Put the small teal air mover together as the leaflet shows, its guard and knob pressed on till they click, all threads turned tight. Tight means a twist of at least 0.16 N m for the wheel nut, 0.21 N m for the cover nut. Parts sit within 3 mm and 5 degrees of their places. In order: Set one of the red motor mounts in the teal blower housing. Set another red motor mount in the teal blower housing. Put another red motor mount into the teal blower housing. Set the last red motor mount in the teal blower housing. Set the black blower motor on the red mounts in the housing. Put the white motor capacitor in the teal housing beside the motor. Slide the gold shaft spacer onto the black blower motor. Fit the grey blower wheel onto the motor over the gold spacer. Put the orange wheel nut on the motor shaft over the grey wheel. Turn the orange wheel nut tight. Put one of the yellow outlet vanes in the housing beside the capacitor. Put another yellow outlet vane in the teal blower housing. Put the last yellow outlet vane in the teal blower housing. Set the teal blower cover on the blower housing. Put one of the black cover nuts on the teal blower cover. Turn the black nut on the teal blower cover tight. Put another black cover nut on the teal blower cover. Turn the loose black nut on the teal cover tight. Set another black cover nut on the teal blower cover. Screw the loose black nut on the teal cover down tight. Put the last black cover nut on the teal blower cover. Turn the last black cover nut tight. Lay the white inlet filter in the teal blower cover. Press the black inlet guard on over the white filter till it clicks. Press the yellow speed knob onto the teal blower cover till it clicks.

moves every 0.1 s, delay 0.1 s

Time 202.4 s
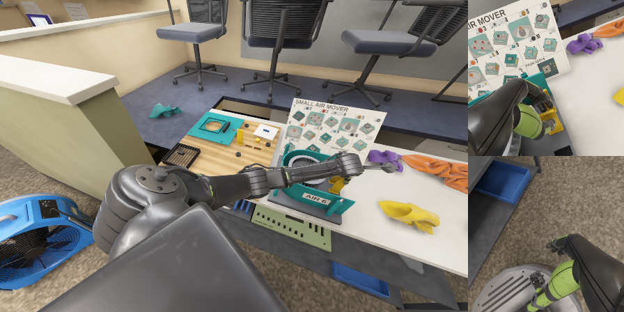C547 R562732200467569564583553485096t515488623i521606624m504606625r487607622l472604602e522622156 L612637349533594490467502406018t514470624i524437625m506437625r490458560l478459554e512602320 E550547

L498483500t500502500i500498500m500498500
L495472503l500500502
L490464506r500500502
L479468515
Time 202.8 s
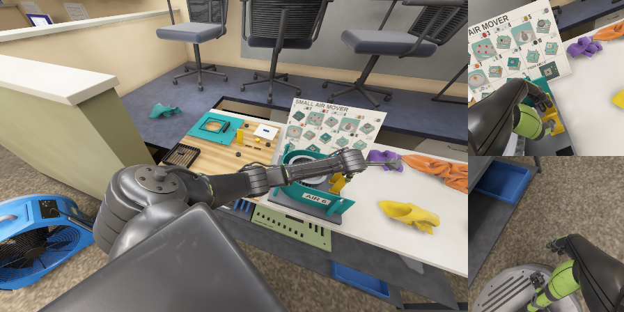C547 R562732200467569564583553485096t515488623i521606624m504606625r487607622l472604602e522622156 L611631349533594490467502406021t515471624i524435625m506435625r490461564l478460558e512601321 E550547

L467481525r500499501l500500501
L459493531r500499501
L458497532e463504521
L458498531
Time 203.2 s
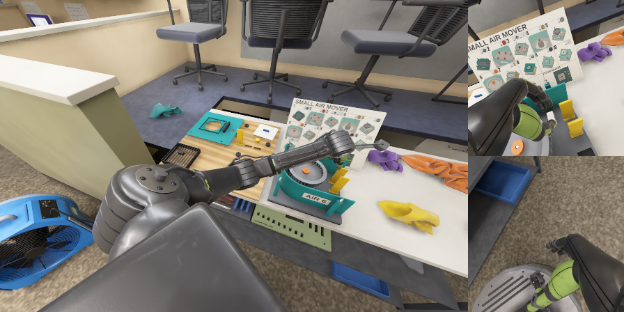C547 R562732200467569564583553485096t515488623i521606624m504606625r487607622l472604602e522622156 L599622359533594490467502406022t514472624i524435625m506435625r490460566l478460559e503602329 E550547

L458498532
L459499531
L459499531
L458498531
